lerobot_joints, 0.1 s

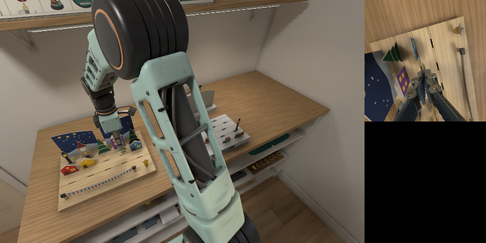R joints -11 27 5 102 -2 51 -72, 500 131 103, 0 1 -100, -100 1 0, 2. Torso joints 344. Base. Head -27 43. Camera -6 98 636, 66 -33 -68, -45 -89 0
{"j1.pos": -11.5, "j2.pos": 26.7, "j3.pos": 4.9, "j4.pos": 102.0, "j5.pos": -2.3, "j6.pos": 51.1, "j7.pos": -72.3, "grip.pos": 1, "t1.pos": 344.3, "forward.pos": 0.0, "left.pos": 0.0, "turn_left.pos": 0.0, "pan.pos": -26.8, "tilt.pos": 42.7}

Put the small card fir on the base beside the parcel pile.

{"j1.pos": -8.1, "j2.pos": 23.0, "j3.pos": 4.7, "j4.pos": 107.5, "j5.pos": -1.9, "j6.pos": 49.5, "j7.pos": -75.8, "grip.pos": 0, "t1.pos": 344.3, "forward.pos": 0.0, "left.pos": 0.0, "turn_left.pos": 0.0, "pan.pos": -26.7, "tilt.pos": 42.7}
